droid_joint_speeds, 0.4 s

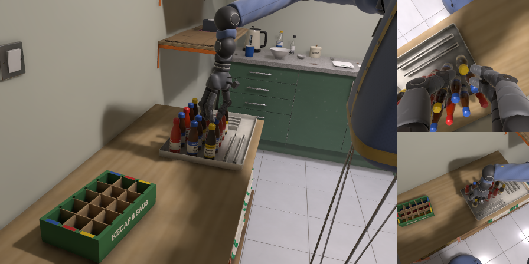R joints 95 63 -114 122 -67 -8 85, 600 -363 191, 4 8 -100, 48 87 8, 31, tips 0 -27 176, 15 25 178, -15 26 178. Torso joints 919. Base. Camera 288 879 663, 26 -88 -39, -95 -31 7

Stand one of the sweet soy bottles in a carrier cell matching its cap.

[-0.10, -0.04, -0.02, -0.06, 0.06, -0.08, -0.04, 0.87, 0.000, 0.016, 0.000, 0.000, -0.015, 0.000, 0.000, -0.014, 0.000, 0.000, 0.000, 0.000, 0.000]
